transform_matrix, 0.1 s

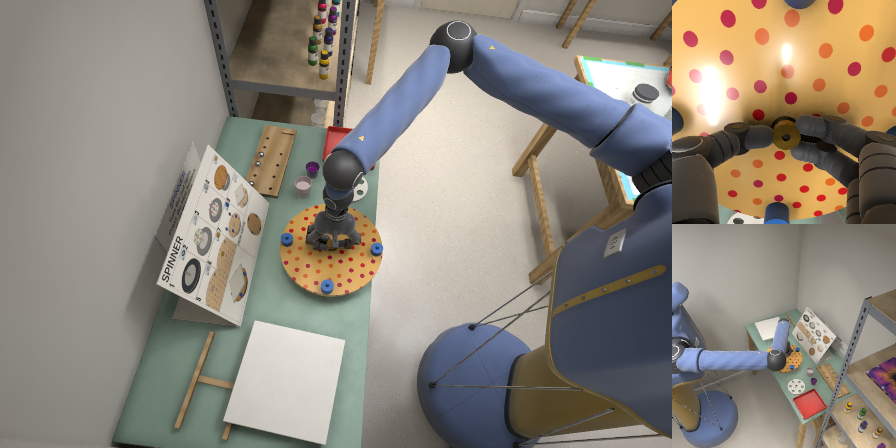R 756 7 64, 0 0 -100, 95 31 0, 19, tips 0 -22 157, 15 21 159, -15 18 158. Base. Camera 599 550 1114, 14 -50 -85, -93 -37 6
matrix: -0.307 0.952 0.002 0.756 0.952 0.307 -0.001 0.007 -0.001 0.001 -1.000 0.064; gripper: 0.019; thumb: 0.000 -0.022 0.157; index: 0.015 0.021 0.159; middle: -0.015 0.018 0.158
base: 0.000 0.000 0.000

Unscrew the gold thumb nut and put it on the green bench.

matrix: -0.684 0.730 0.000 0.758 0.730 0.684 0.002 0.006 0.001 0.001 -1.000 0.064; gripper: 0.004; thumb: 0.000 -0.017 0.156; index: 0.015 0.016 0.158; middle: -0.015 0.016 0.158
